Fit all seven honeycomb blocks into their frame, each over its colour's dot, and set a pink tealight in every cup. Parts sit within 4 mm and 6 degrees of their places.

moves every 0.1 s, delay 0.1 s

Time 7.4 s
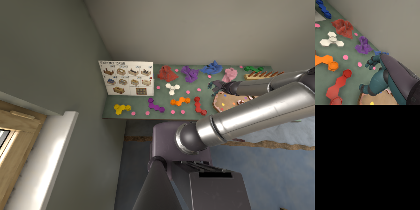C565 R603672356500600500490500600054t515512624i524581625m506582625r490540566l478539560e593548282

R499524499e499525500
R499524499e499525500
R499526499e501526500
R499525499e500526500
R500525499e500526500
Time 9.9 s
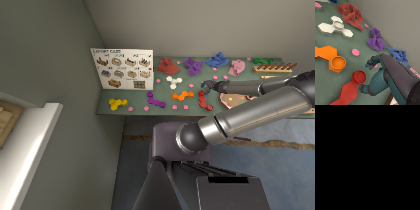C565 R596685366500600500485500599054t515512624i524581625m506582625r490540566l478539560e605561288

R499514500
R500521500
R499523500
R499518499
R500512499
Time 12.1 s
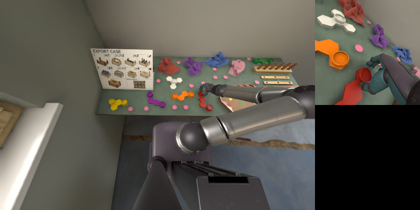C565 R596694366500600500485499599040t515520624i524574625m506573625r490540562l479539556e614573285

Rr500500497l500500498
hold
R499497499
R499487499r500501498l500501498
R500474499500499500500
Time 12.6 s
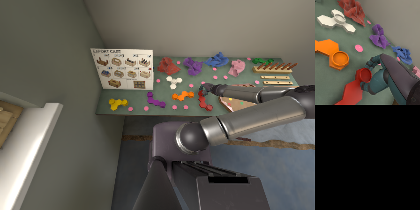C565 R596693366500600500485499599039t515520624i524574625m506573625r490540558l479539553e613572285

R503458498500496500500e454443519
R509446496500492499500e438434523
R522443493500486499500r499501499l500501499e439442519
R535449489499481500500
R547464484498477500500
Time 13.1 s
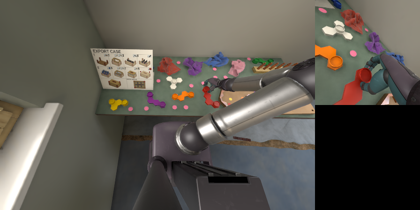C565 R603673364501600501471499596039t515520624i524574625m506573625r490541557l478541551e593550292

R555478480498476500500r500502499l500501500
R559490478498476500500
R561497478499477500500
R561504478499477500500
R558509480499478499500
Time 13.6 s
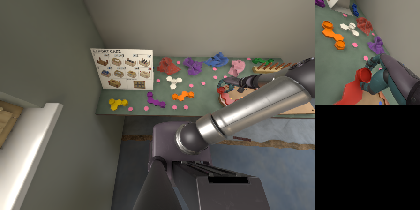C565 R630668355501600499437501578039t515520624i524574625m506573625r490543556l478542551e599556292

R544517484499483499500
R527522490500490499500
R511517495
R503509498500499500500
hold
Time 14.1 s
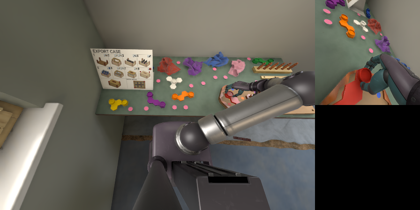C565 R640675352501600499428502570039t515520624i524574625m506573625r490543556l478542551e608567293

hold
hold
R501508498499500500500
R503517497498499501500
R504525497
R503525498498499501500
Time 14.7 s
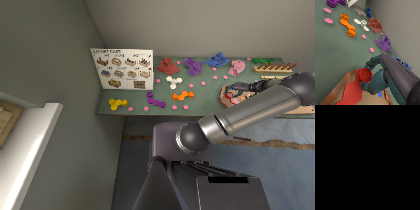C565 R640678351500600497428502569039t515520624i524574625m506573625r490543556l478542551e610571295

R501517499499500501500
R499508499
hold
hold
hold
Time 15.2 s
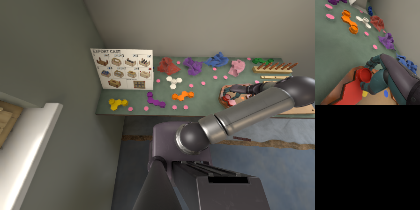C565 R641684351499600496428502569039t515520624i524574625m506573625r490543556l478542551e611575295

hold
R500501499
R500503499501500500500
R500505499
R499506499
R499506499
R499506499
